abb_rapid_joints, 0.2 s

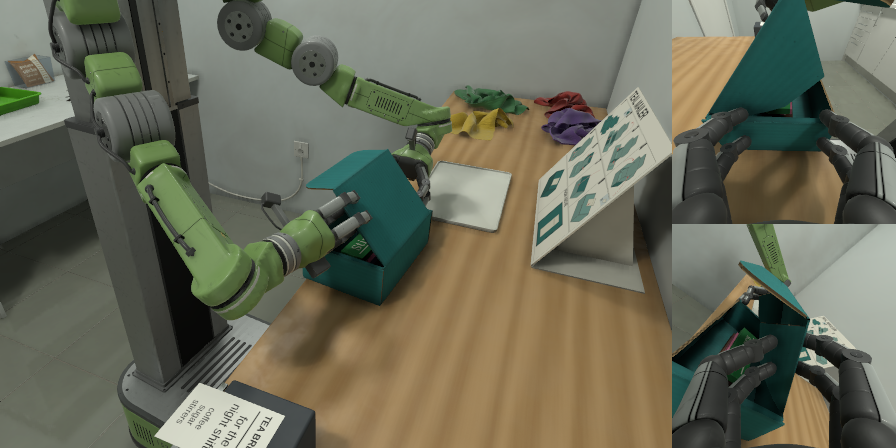R joints 23 -17 60 29 128 -125 -26, 470 -95 940, 19 98 -5, 62 -8 78, 21, tips 18 -14 141, 18 23 145, -18 18 144, -18 -17 143. L joints 22 -8 62 19 104 -127 19, 458 121 868, -2 -91 -42, -100 2 0, 79, tips 18 47 147, 18 -48 146, -18 -48 147, -18 49 147. Torso joints 753. Base. Camera 757 -691 1317, -40 76 -51, 88 48 2
T_ROB_R: MoveAbsJ [22.7,-16.6,59.6,29.3,127.5,-125.2,-26.0], vmax, fine, tool0;
T_ROB_R: g_MoveTo 21.1;
T_ROB_R: Set_thumb [18.1,-14.1,141.3];
T_ROB_R: Set_index [18.4,23.0,145.1];
T_ROB_R: Set_middle [-18.4,18.3,143.9];
T_ROB_R: Set_ring [-18.4,-17.3,143.5];
T_ROB_L: MoveAbsJ [21.5,-8.5,61.7,19.1,103.8,-127.1,19.0], vmax, fine, tool0;
T_ROB_L: g_MoveTo 79.4;
T_ROB_L: Set_thumb [18.4,47.2,146.7];
T_ROB_L: Set_index [18.4,-48.2,146.1];
T_ROB_L: Set_middle [-18.4,-47.8,146.7];
T_ROB_L: Set_ring [-18.4,48.9,146.8];
Set_torso [753.1];
Set_base [0.0,0.0,0.0];

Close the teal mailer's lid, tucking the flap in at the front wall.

T_ROB_R: MoveAbsJ [24.9,-14.2,59.7,27.1,128.5,-128.7,-21.5], vmax, fine, tool0;
T_ROB_R: g_MoveTo 76.2;
T_ROB_R: Set_thumb [18.1,-46.3,145.8];
T_ROB_R: Set_index [18.4,51.4,145.1];
T_ROB_R: Set_middle [-18.4,45.3,146.1];
T_ROB_R: Set_ring [-18.4,-52.8,145.1];
T_ROB_L: MoveAbsJ [21.5,-9.1,61.1,19.8,103.1,-125.2,18.2], vmax, fine, tool0;
T_ROB_L: g_MoveTo 83.1;
T_ROB_L: Set_thumb [16.3,44.0,146.6];
T_ROB_L: Set_index [18.4,-55.2,145.4];
T_ROB_L: Set_middle [-18.4,-47.6,146.7];
T_ROB_L: Set_ring [-18.4,43.5,147.9];
Set_base [-0.3,0.1,0.0];
